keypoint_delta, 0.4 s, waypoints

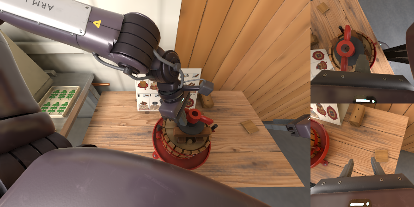R 534 438 198, -20 87 45, 92 0 39, 50. L 97 332 159, 39 89 -22, -49 0 -87, 0. Base. Camera 1382, 0 81 58, 100 0 0

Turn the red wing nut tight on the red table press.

R500500500499500500499500500 L499502551501499500501499500 B500500500
